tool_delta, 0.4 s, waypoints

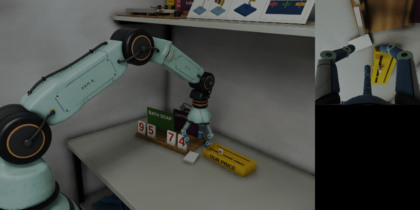R 166 522 1017, 0 100 1, 98 0 19, 68, tips 0 -42 147, 37 21 147, -37 21 147. Base. Camera 1451, 0 34 94, 100 0 0

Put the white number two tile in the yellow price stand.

R504482515501499515501t500500500i500500500m500500500 B499500500
